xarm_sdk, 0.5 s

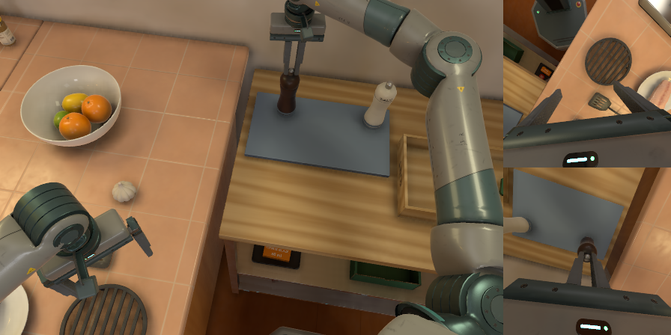R 738 -419 197, 0 0 -100, 59 81 0, 17. L 482 200 258, 0 0 -100, 0 100 0, 128. Base. Camera 183 100 988, 40 -28 -87, -56 -83 1
right.set_servo_cartesian([737.8, -419.1, 197.1, -179.9, 0.2, 144.0])
right.set_gripper_position(112)
left.set_servo_cartesian([481.6, 200.1, 257.7, 180.0, -0.1, 180.0])
left.set_gripper_position(850)
base.move(0.0, 0.0, 0.0)

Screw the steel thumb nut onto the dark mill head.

right.set_servo_cartesian([736.9, -418.8, 191.9, -179.9, 0.3, 75.5])
right.set_gripper_position(2)
left.set_servo_cartesian([482.0, 200.0, 257.5, 180.0, -0.1, 180.0])
